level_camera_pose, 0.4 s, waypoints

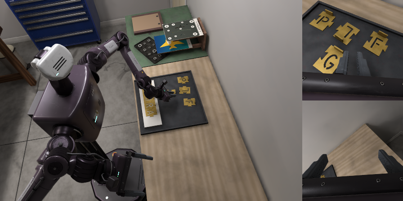R -102 762 218, 80 60 4, -27 42 -86, 110. L 22 1221 885, 66 66 37, 49 -1 -87, 16. Base. Camera 2194, -9 82 57, 99 10 0
R475690305580560504473542414110 L506805471566566537549499413016 B500500500

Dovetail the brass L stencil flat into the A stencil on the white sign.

R475690304580560504473542414110 L510805476545565561580500440016
